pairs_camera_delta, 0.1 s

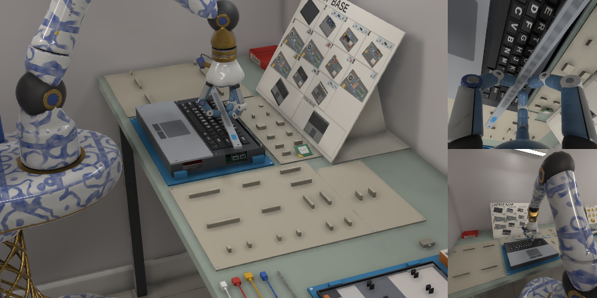R 6 -82 1827, 3 89 46, 98 -11 15, 21, tips 0 -21 132, 15 10 132, -15 9 132. Base. Camera 832, -3 -89 -46

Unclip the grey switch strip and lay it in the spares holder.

position x=-4 y=+24 z=-45 rotation rx=-0.1 ry=-0.8 rz=-0.4 grip=-14 thumb thumb_x=+0 thumb_y=+2 thumb_z=-1 index index_x=-1 index_y=-2 index_z=-1 middle middle_x=+1 middle_y=-2 middle_z=-1 | base forward=+0 left=+0 turn_left=+0.0
